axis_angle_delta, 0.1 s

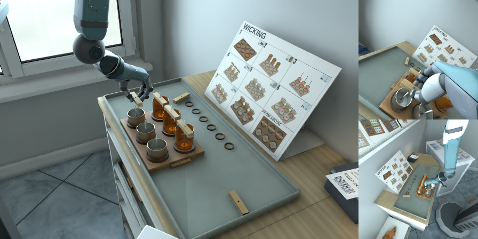R 402 227 127, -2 16 -99, 95 32 3, 11, tips 16 34 123, 21 60 125, 4 61 125. Camera 426 -598 627, 11 81 -58, 99 -13 0

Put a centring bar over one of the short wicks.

position: -0.3 0.4 -1.0; rotation: 0.19 -0.42 0.89 0.4; gripper: 0.0; thumb: 0.1 1.3 -0.4; index: 0.0 -0.8 -0.3; middle: 0.0 -0.5 -0.2
